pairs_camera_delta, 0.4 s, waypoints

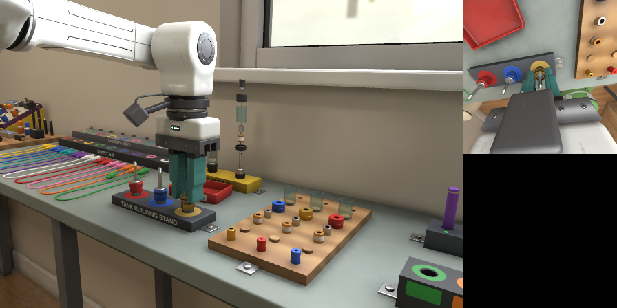R -71 62 586, -2 97 22, 80 15 -58, 23. Base. Camera 246, 2 -97 -23

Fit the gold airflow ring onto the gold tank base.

position x=+0 y=+4 z=+1 rotation rx=-0.2 ry=+0.0 rz=+0.1 grip=+14 | base forward=+0 left=+0 turn_left=+0.0
